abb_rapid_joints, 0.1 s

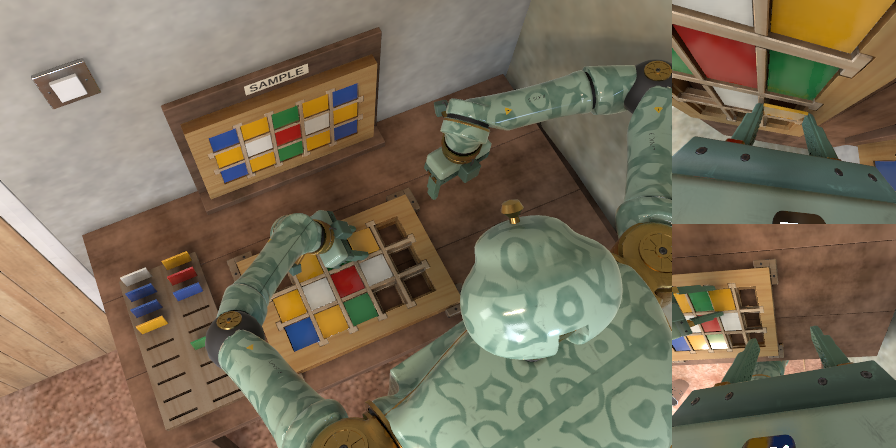R joints 91 51 -100 118 -126 96 38, 395 -216 225, 0 1 -100, 0 -100 -1, 72. L joints 65 13 -101 62 124 -47 123, 454 -39 45, -10 -61 -79, 99 -16 1, 55. Torso joints 438. Base. Camera -21 288 1384, 36 -21 -91, -55 -84 -2
T_ROB_R: MoveAbsJ [90.7,51.3,-99.7,117.7,-125.9,96.0,38.2], vmax, fine, tool0;
T_ROB_R: g_MoveTo 71.9;
T_ROB_L: MoveAbsJ [65.1,12.9,-101.0,62.2,124.3,-46.9,123.0], vmax, fine, tool0;
T_ROB_L: g_MoveTo 54.9;
Set_torso [438.1];
Set_base [0.0,0.0,0.0];

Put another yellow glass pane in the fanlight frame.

T_ROB_L: MoveAbsJ [64.8,12.6,-101.1,61.8,124.1,-46.6,122.8], vmax, fine, tool0;
T_ROB_L: g_MoveTo 44.9;
Set_base [0.0,-0.1,0.0];
